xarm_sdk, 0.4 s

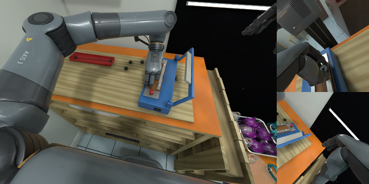R 522 -303 320, 0 0 -100, 97 26 0, 96, tips 17 -13 122, 29 106 123, 6 107 125, -18 107 121. L 478 33 111, 0 0 -100, 100 9 0, 19, tips 17 -28 123, 25 -64 126, 6 -63 125, -14 -43 56. Base. Camera 123 14 481, 59 12 -80, 19 -98 0
right.set_servo_cartesian([522.4, -303.4, 320.1, -179.8, 0.1, 105.0])
right.set_gripper_position(850)
right.move_thumb(16.9, -12.8, 121.9)
right.move_index(29.1, 106.0, 123.5)
right.move_middle(5.6, 107.0, 124.6)
right.move_ring(-18.0, 106.9, 121.1)
left.set_servo_cartesian([477.9, 33.1, 110.6, -179.9, 0.0, 95.1])
left.set_gripper_position(168)
left.move_thumb(16.9, -27.8, 123.2)
left.move_index(25.0, -64.0, 125.6)
left.move_middle(5.6, -62.5, 124.8)
left.move_ring(-13.6, -43.2, 55.9)
base.move(0.0, 0.0, 0.0)

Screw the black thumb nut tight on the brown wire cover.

right.set_servo_cartesian([522.3, -303.1, 320.2, -179.8, 0.2, 105.0])
right.move_thumb(16.8, -12.7, 121.9)
right.move_index(29.1, 105.9, 123.5)
right.move_ring(-18.0, 106.8, 121.1)
left.set_servo_cartesian([477.9, 33.8, 111.4, -180.2, 0.0, 119.6])
left.set_gripper_position(260)
left.move_thumb(16.8, -23.0, 123.4)
left.move_index(25.6, -70.1, 125.2)
left.move_middle(5.6, -69.1, 124.8)
left.move_ring(-13.6, -41.7, 59.9)
